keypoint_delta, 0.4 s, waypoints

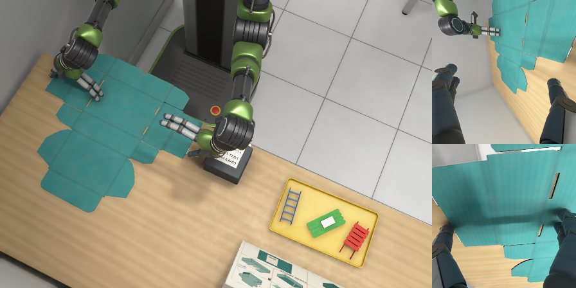R -437 1483 704, -3 99 -14, 90 -3 -43, 126, tips 0 -92 134, 12 90 136, -12 89 137. L -82 1316 468, -81 50 31, 40 86 -32, 126, tips 0 84 140, 12 -83 141, -12 -83 141. Base. Camera 1489, 2 95 32, 100 -2 0

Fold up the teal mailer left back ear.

R549501499501502499502500502t500504502i500499500m500500500 L501500500t500500500i500500500m500500500 B500500500
